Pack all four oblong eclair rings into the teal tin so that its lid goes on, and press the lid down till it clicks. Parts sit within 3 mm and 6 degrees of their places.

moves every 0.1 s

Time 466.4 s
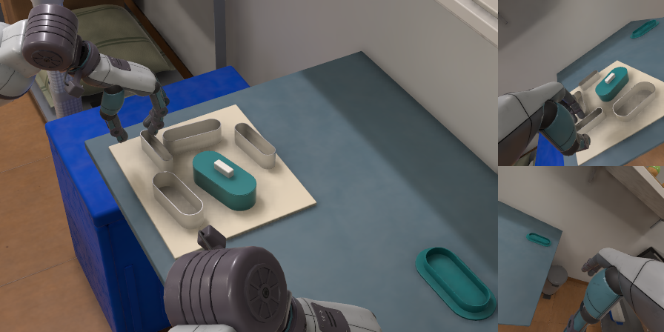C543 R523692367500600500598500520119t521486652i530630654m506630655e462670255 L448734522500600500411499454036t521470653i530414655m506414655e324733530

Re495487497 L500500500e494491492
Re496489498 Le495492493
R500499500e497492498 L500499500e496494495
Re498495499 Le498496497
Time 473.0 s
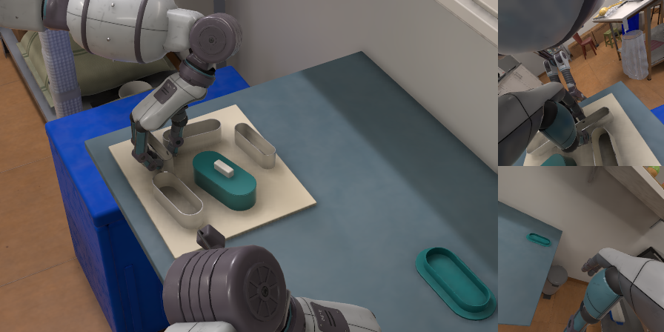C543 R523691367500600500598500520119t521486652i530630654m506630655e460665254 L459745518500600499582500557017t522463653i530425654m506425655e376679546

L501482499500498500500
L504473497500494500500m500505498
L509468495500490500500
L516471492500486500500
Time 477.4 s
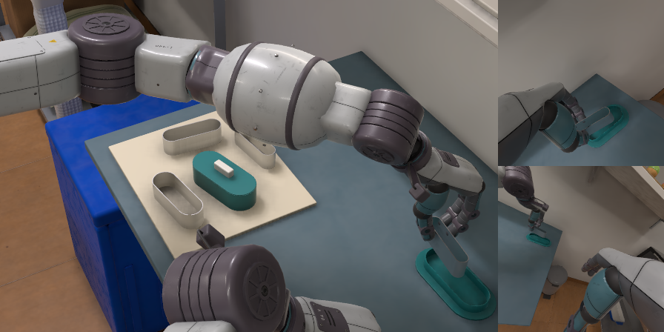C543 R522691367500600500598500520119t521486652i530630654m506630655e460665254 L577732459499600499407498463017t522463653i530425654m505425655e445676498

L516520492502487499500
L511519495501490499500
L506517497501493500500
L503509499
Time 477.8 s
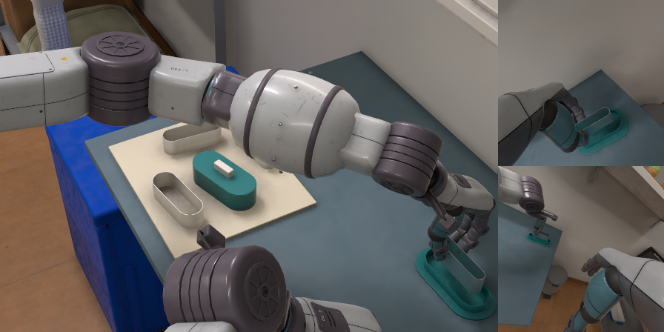C543 R523691367500600500598500520119t521486652i530630654m506630655e460665254 L581740457499600499413499450017t522463653i530425654m505425655e450678488

L501503500501499499500
hold
hold
L500502501
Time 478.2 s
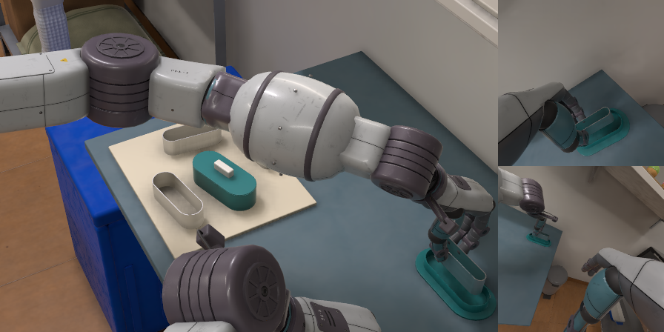C543 R522691367500600500598500520119t521486652i530630654m506630655e460665254 L581740457500600500413500450017t522463653i530425654m505425655e451679487

L501504501500501501500
L501507501
L500509500
L499510500
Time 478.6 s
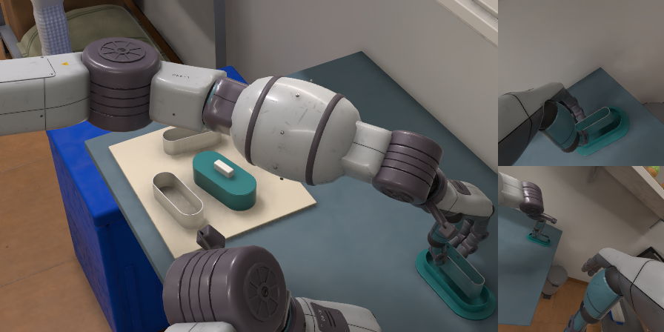C543 R523691367500600500598500520119t521486652i530630654m506630655e460665254 L582744457499600500413499451017t522463653i530425654m505425655e451680486

L500509500
L500507500
L500505500
L500502500
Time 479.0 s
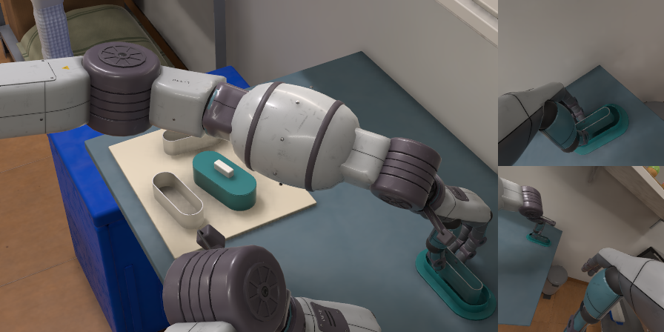C543 R523691367500600500598500520119t521486652i530630654m506630655e460665254 L582747457499600500413499451017t522463653i530425654m505425654e451682486

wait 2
L500501500t500494499i499504499m500502499
Lt500499500i500501500m500501500
Lt500501500i500499500m500499500
Lm500499500
Lt500501500i500499500m500499500
L500499500t500501500i500499500m500498500
L499492500t500505500i500494500m500495500
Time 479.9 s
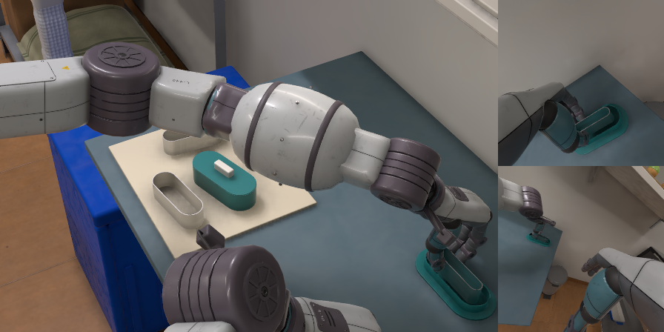C543 R522691367500600500598500520119t521486652i530630654m506630655e460665254 L581746457499600500413499451021t522465653i530423654m505423655e451682486

L498483501t500510500i500488500m500490500
L494473505t500511500i500487500m500488500e495486513
L488469511500499500500t500507500e492483520
L478472521t500502500
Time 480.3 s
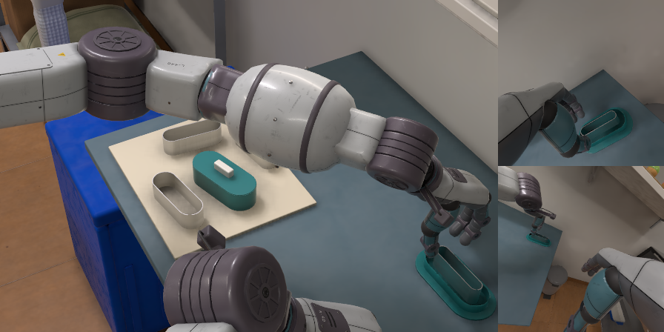C543 R523691366500600500598500520119t521486652i530630654m506630655e460665254 L579736460499600501413500450044t521475653i530410654m505411655e449677492

L469479528499498500500
L463488534
L461496536500498501500e467498542
L460500536500498501500e465497540
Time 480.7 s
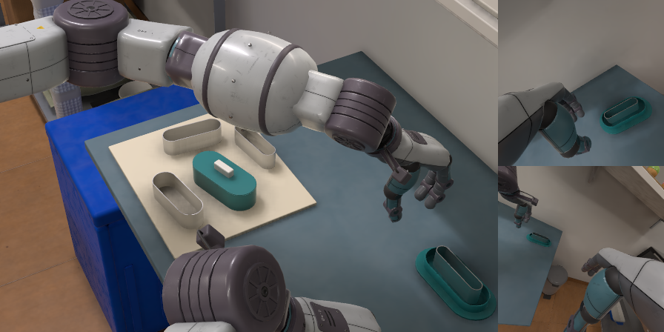C543 R522691367500600500598500520119t521486652i530630654m506630655e460665254 L564730473500600500415500448045t521475653i530409654m505410655e436675510

L460500535499498501500e465498537
L460500535499498501500e463499535
L460501536500498501500e463499532
L460501536500498501500e461498530
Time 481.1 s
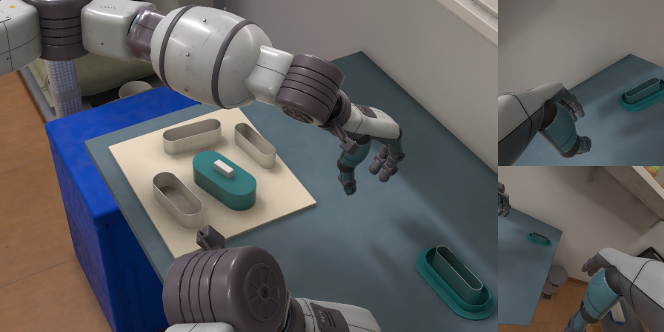C543 R522691367500600500598500520119t521486652i530630654m506630655e460665254 L546730488500600500416500445045t521475653i530409654m505410655e419675526

L460501536500498501500e460498528
L460501536500498501500e458497527
L460501536499498501500e458496525
L460500536499498501500e457494523
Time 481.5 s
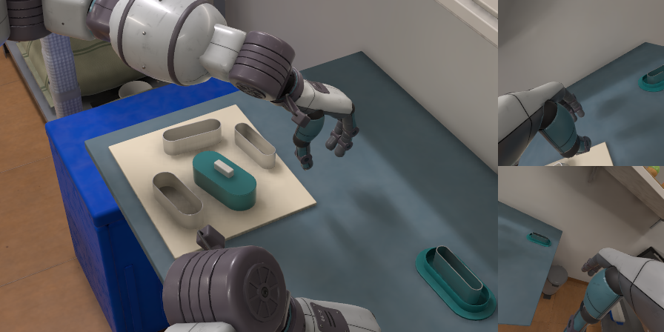C543 R522691367500600500598500520119t521486652i530630654m506630655e460665254 L529730504500600500418500443045t521475653i530409654m505410655e401673538

L460500535500498501500
L461501535500498501500
L462503534500498501500
L467504530500498500500
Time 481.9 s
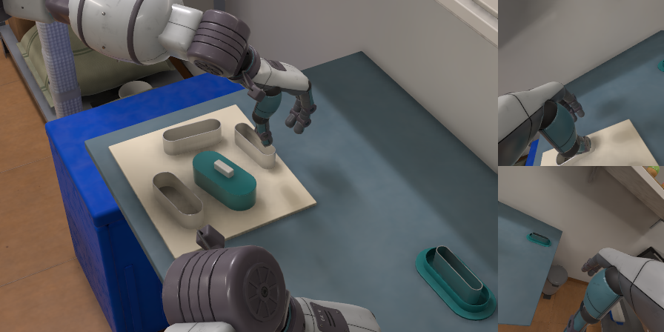C543 R522691367500600500598500520119t521486652i530630654m506630655e460665254 L512731519500600500420500441045t521475653i530409654m505410655e382671546

L472506525500498500500
L480508518
L487508512
L494505506
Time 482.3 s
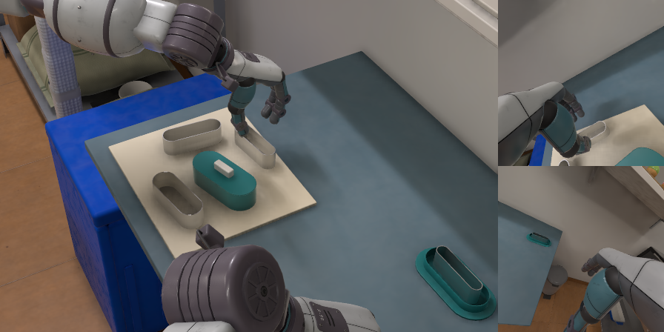C543 R522691367500600500598500520119t521486652i530630654m506630655e460665254 L502734528500600500421500439045t521475653i530409654m505410655e371671549

hold
hold
L500509499
L500518499e503501499
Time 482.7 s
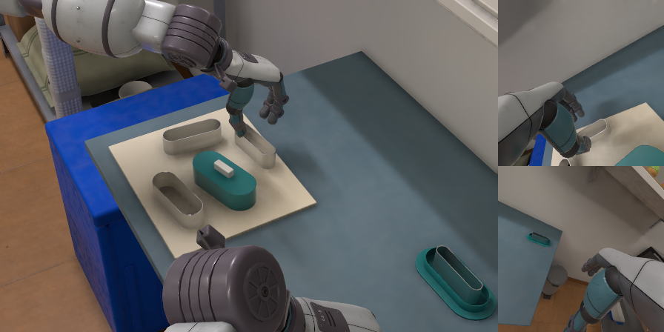C543 R522691366500600500598500520119t521486652i530630654m506630655e460665254 L502735528500600500421500439045t521475653i530409654m505410655e371671549

L500522500499500501500
L501519501
L500518500
L500512500
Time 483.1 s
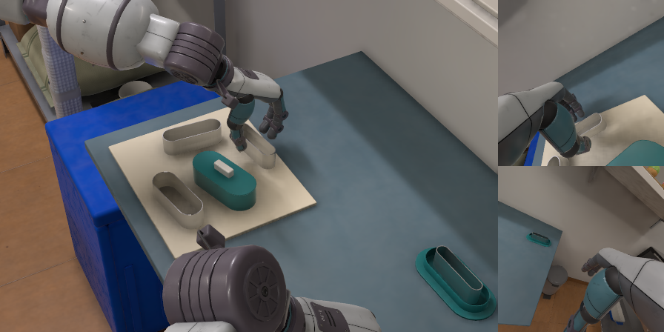C543 R523691367500600500598500520119t521486652i530630654m506630655e460665254 L502744528499600499421498439045t521475653i530409654m505410655e372673548

L499507500
hold
hold
hold
Lt500496500i500503500m500504500
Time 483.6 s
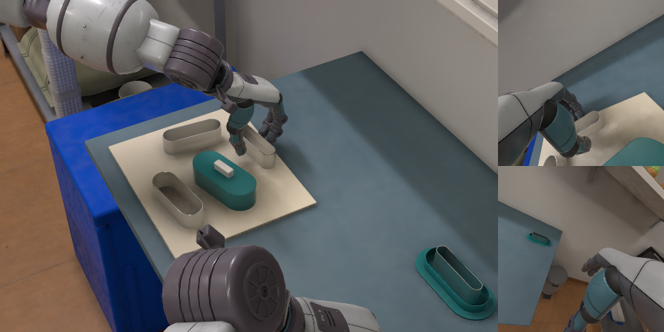C543 R522691367500600500598500520119t521486652i530630654m506630655e460665254 L502746528499600499421499439045t521475653i530409654m505410655e372673548

Lt500494500i500504500m500506500
Li500504500
Lt500496500i500504500m500506500
Lt500496500i500504500m500506500
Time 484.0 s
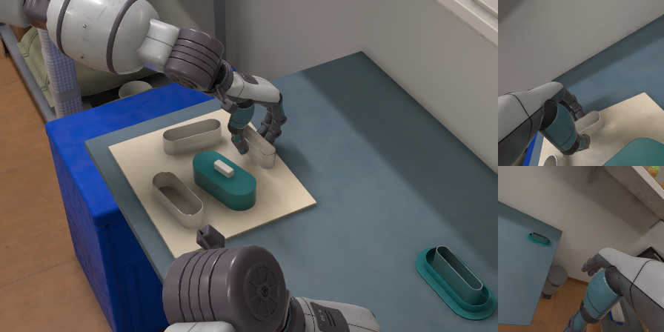C543 R522691367500600500598500520119t521486652i530630654m506630655e460665254 L502746528499600499421499439035t522470653i530413654m505415655e372673548

Li500504500m500506500
Lt500496500i500504500m500501499
Lt500501500i500504500
Li500504500
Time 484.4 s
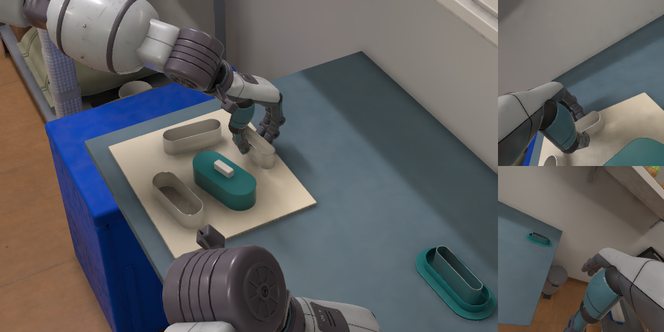C543 R522691367500600500598500520119t521486652i530630654m506630655e460665254 L502746528499600499421499439028t522467653i530419654m505419654e372673548

Lt500499500i500499500
Lt500494499i500502499m501502500
Lt500489498i500504499m501503500
Lt501487497i500507498m500504499
hold
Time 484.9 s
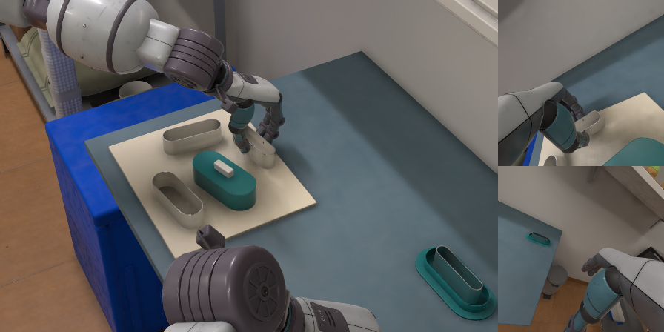C543 R522691367500600500598500520119t521486652i530630654m506630655e460665254 L502746528499600499421499439026t522465653i530419654m506419654e372673548

L501496500i499507498m500505498
L501488500
L502477498
L504469495
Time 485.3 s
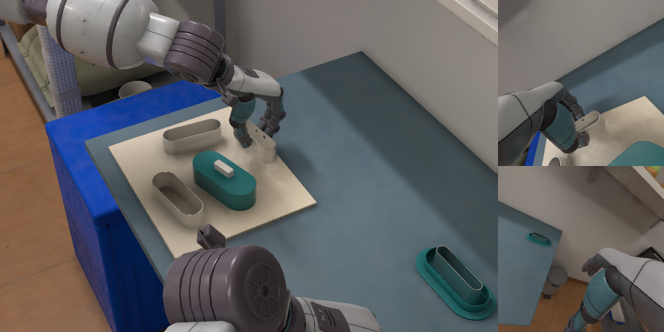C543 R523691367500600500598500520119t521486652i530630654m506630655e460665254 L502741528499600499421499439025t522465653i529420654m506420654e372672548

L512468488
L524472478500501500500e527494494
L533481470500502500500
L537491466501502501500
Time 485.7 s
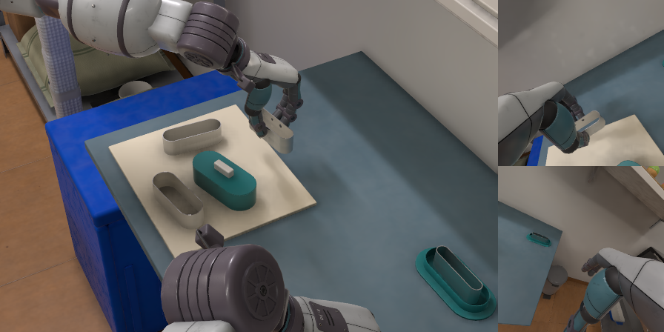C543 R522691367500600500598500520119t521486652i530630654m506630655e460665254 L509730521499600499420499440025t522465653i529420654m506420654e382670546

L538498465501502501500
L539500464500502500500e544504481
L538500465500502499500e542503480
L538500464500502499500e541504478
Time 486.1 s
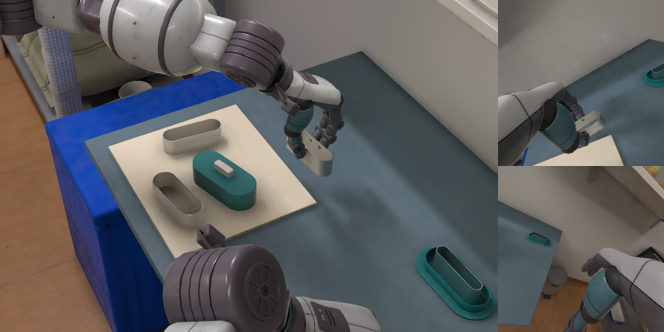C543 R523691367500600500598500520119t521486652i530630654m506630655e460665254 L528729504498600500418498443025t522465653i529420654m506420654e401673538

L538500464500502499500e540505476
L539500465500502499500e540502474
L538501465501502500500
L538500464501502500500
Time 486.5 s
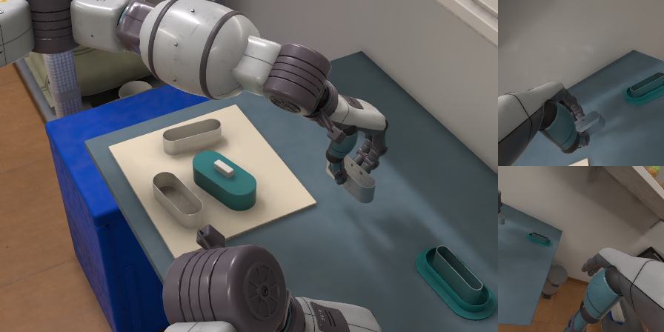C543 R522691367500600500598500520119t521486652i530630654m506630655e460665254 L543729490498600499417498445025t522465653i529420654m506420654e419674526

L538500464500502499500
L538500465500502499500e534500467
L538500465500502499500e535498464
L538500464e533498462
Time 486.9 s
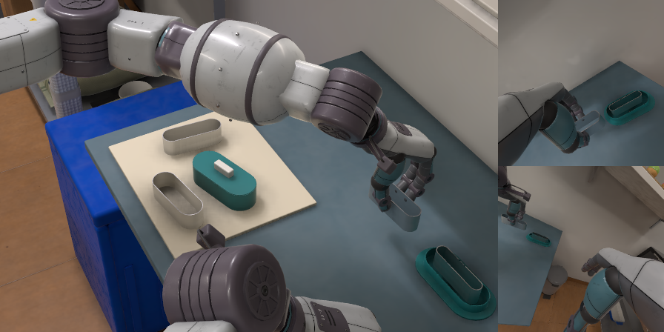C543 R523691367500600500598500520119t521486652i530630654m506630655e460665254 L562729472498600499415498448025t522465653i529420654m506420654e436674510

L537502464501502499500
L537502465501502499500
L534505469500502499500
L529510474
